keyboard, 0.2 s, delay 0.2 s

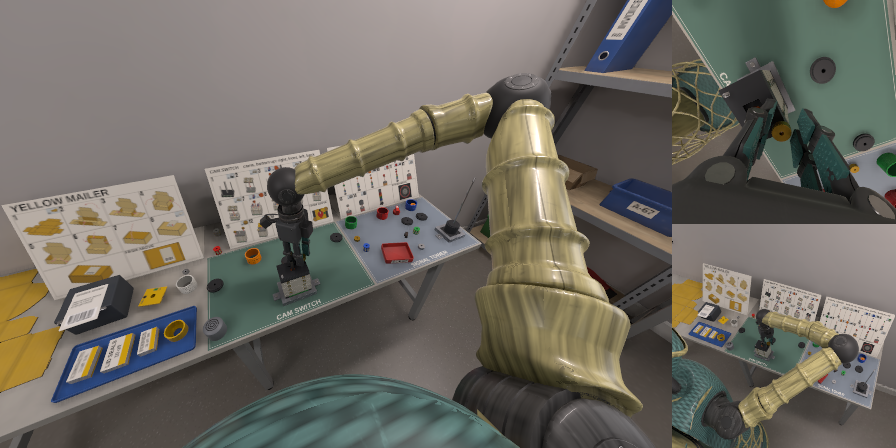R -112 506 435, 0 100 -1, 31 1 95, 31. Base. Camera 637, 0 66 75, 100 0 0

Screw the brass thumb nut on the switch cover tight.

> d2 w3 e16 x12
